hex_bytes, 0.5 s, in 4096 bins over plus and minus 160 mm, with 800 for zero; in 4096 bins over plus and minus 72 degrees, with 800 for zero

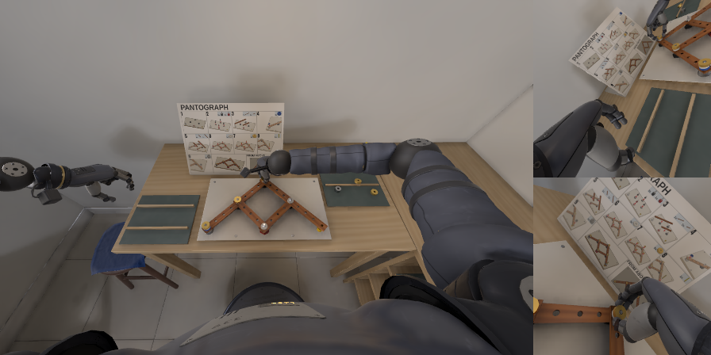R -9 572 432, 0 100 0, -33 0 94, 17, tips 15 32 123, 24 63 125, 6 65 124, -10 43 56, -22 42 51. L -475 489 311, 0 100 0, -56 0 -83, 41, tips 15 -19 124, 24 -75 125, 6 -75 125, -10 -40 65, -21 -39 59. Base. Head -9 53. Camera 641, 0 80 61, 100 0 0

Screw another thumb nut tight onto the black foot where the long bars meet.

8098137FE7F9803E7BF9A8138277E98007FF7FB7F87E87F7800800800800800800800800800800800800918800800800800800800800800800800800800800800800800800800800800
